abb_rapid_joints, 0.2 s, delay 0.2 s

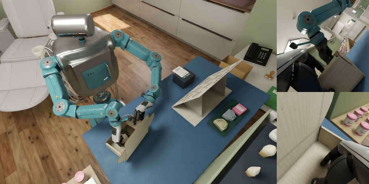R joints 83 13 -71 70 44 -93 124, 649 -87 25, 18 40 -90, 40 -86 -30, 21, tips 15 22 124, 15 72 125, 6 43 75. L joints 69 34 -69 80 133 -27 -81, 611 25 56, 36 -58 -73, -16 74 -66, 28, tips 15 -17 124, 15 -76 125, 6 -44 73. Torso joints 257. Base. Camera 1011 -197 898, -54 33 -77, 58 81 -6
T_ROB_R: MoveAbsJ [82.7,13.0,-70.5,69.5,43.7,-93.0,123.7], vmax, fine, tool0;
T_ROB_R: g_MoveTo 21.0;
T_ROB_R: Set_thumb [14.9,21.8,124.5];
T_ROB_R: Set_index [15.1,72.3,125.4];
T_ROB_R: Set_middle [6.1,43.3,74.5];
T_ROB_L: MoveAbsJ [69.3,33.6,-68.6,79.7,133.1,-27.0,-81.2], vmax, fine, tool0;
T_ROB_L: g_MoveTo 27.5;
T_ROB_L: Set_thumb [14.9,-17.3,124.0];
T_ROB_L: Set_index [15.5,-75.7,125.2];
T_ROB_L: Set_middle [6.3,-43.9,73.0];
Set_torso [257.4];
Set_base [0.0,0.0,0.0];

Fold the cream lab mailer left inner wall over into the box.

T_ROB_R: MoveAbsJ [81.6,12.6,-70.6,67.9,44.3,-91.6,123.0], vmax, fine, tool0;
T_ROB_R: g_MoveTo 27.2;
T_ROB_R: Set_thumb [15.0,21.9,124.5];
T_ROB_R: Set_index [13.1,84.9,126.5];
T_ROB_R: Set_middle [6.0,43.2,74.7];
T_ROB_L: MoveAbsJ [74.2,33.8,-75.2,79.6,129.3,-25.1,-74.0], vmax, fine, tool0;
T_ROB_L: g_MoveTo 6.3;
T_ROB_L: Set_thumb [15.3,-25.1,123.9];
T_ROB_L: Set_index [15.4,-68.1,124.3];
T_ROB_L: Set_middle [6.3,-43.9,69.3];
Set_torso [256.5];
